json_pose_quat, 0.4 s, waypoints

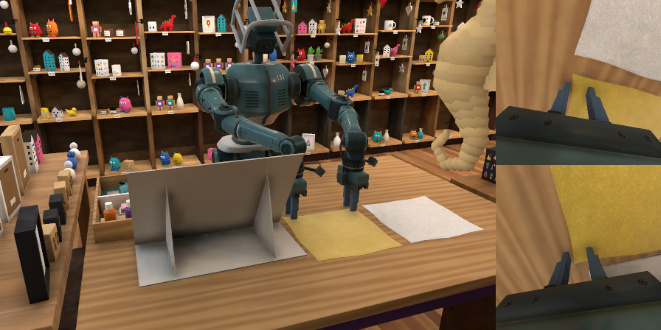R 631 -105 21, 2 0 -100, 100 -2 2, 30. L 636 96 19, 2 -1 -100, 100 -1 2, 30. Base. Camera 1633 -565 560, -90 29 -33, 31 95 -1
{"right": {"position": [0.631, -0.105, 0.021], "rotation": [0.006, 0.714, 0.701, 0.005], "gripper": 0.030}, "left": {"position": [0.636, 0.096, 0.019], "rotation": [0.008, 0.710, 0.704, 0.003], "gripper": 0.030}, "base": [0.000, 0.000, 0.000]}

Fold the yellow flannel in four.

{"right": {"position": [0.632, -0.105, 0.015], "rotation": [0.006, 0.714, 0.701, 0.001]}, "left": {"position": [0.637, 0.096, 0.013], "rotation": [0.007, 0.710, 0.704, 0.002]}}
